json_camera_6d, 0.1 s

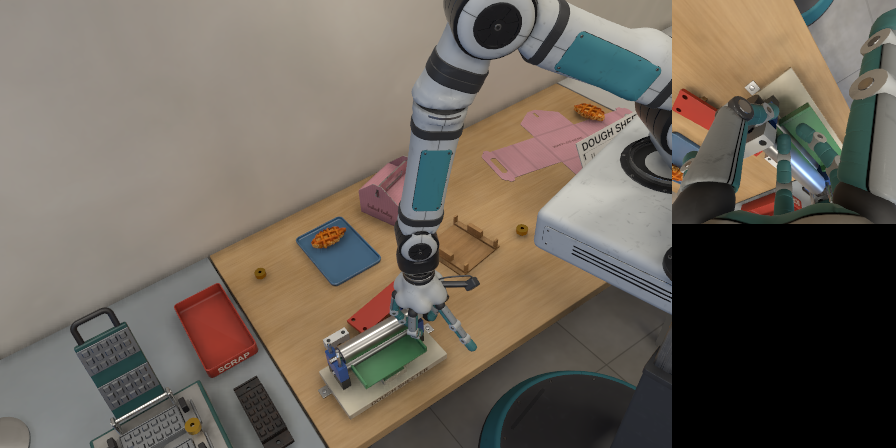R 176 200 1168, 14 71 69, -85 44 -28, 30, tips 0 -23 147, 111 -36 131, 14 19 146, -13 19 146, -113 -36 129. Base. Camera 1846, -13 -72 -69
{"arm": {"position": [0.176, 0.200, 1.168], "rotation": [0.505, 0.547, -0.667, -0.851, 0.445, -0.279], "gripper": 0.030, "thumb": [0.000, -0.023, 0.147], "index": [0.111, -0.036, 0.131], "middle": [0.014, 0.019, 0.146], "ring": [-0.013, 0.019, 0.146], "little": [-0.113, -0.036, 0.129]}, "base": [0.000, 0.000, 0.000]}

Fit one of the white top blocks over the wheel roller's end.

{"arm": {"position": [0.174, 0.198, 1.170], "rotation": [0.505, 0.547, -0.667, -0.851, 0.445, -0.279], "gripper": 0.031, "thumb": [0.000, -0.023, 0.146], "index": [0.113, -0.037, 0.129], "middle": [0.014, 0.019, 0.146], "ring": [-0.014, 0.019, 0.147], "little": [-0.113, -0.037, 0.130]}, "base": [0.000, 0.000, 0.000]}
